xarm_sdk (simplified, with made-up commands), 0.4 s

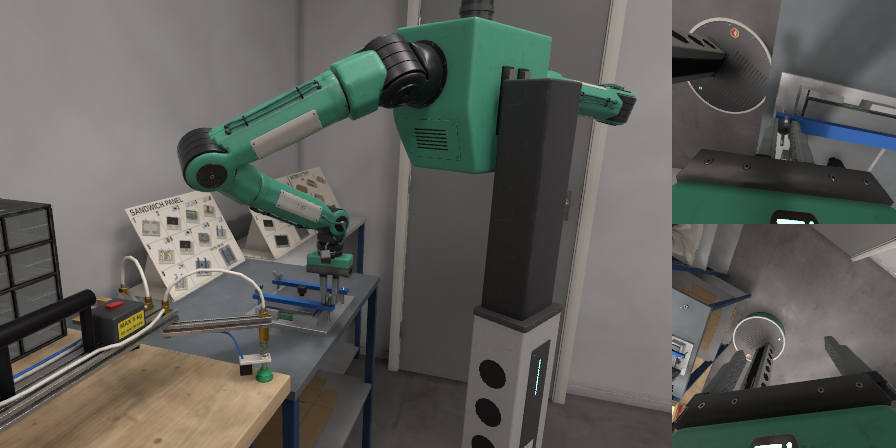R 285 -488 462, 0 0 -100, -35 -94 0, 110. L 275 222 76, 0 0 -100, 85 53 0, 17. Base. Camera -576 971 550, 72 -65 -24, -67 -75 2
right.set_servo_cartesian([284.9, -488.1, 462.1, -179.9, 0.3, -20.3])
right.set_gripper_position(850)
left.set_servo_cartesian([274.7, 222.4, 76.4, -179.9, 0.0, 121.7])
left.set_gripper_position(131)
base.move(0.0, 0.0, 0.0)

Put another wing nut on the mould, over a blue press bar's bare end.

right.set_servo_cartesian([284.6, -488.0, 461.8, -179.9, 0.2, -20.3])
left.set_servo_cartesian([274.7, 222.0, 75.9, -179.9, 0.0, 121.9])
left.set_gripper_position(309)
base.move(0.1, 0.0, 0.0)
